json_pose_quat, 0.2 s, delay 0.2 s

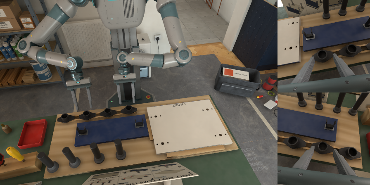R 524 -290 936, 54 3 -84, 6 -100 0, 68. L 523 -36 936, 56 -3 -83, -5 -100 0, 68. Base. Camera 1227 -32 1749, -68 7 -73, 13 99 -3
{"right": {"position": [0.524, -0.290, 0.936], "rotation": [0.008, -0.959, -0.027, -0.282], "gripper": 0.068}, "left": {"position": [0.523, -0.036, 0.936], "rotation": [0.006, 0.955, -0.022, 0.295], "gripper": 0.068}, "base": [0.000, 0.000, 0.000]}

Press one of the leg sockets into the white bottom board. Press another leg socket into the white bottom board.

{"right": {"position": [0.550, -0.283, 0.904], "rotation": [0.009, -0.959, -0.028, -0.280]}, "left": {"position": [0.550, -0.031, 0.901], "rotation": [0.005, 0.955, -0.019, 0.295]}}
